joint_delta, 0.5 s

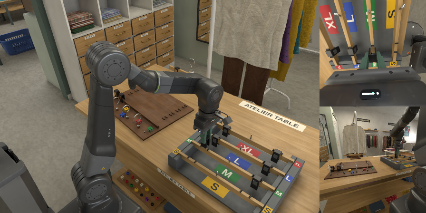R joints 19 25 86 0 69 -105, 470 -213 134, 0 0 -100, -100 7 0, 21. Torso joints 343. Base. Camera -177 -564 834, 59 54 -59, 65 -76 -5

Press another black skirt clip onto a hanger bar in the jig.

R499505507500488499479 B500500500
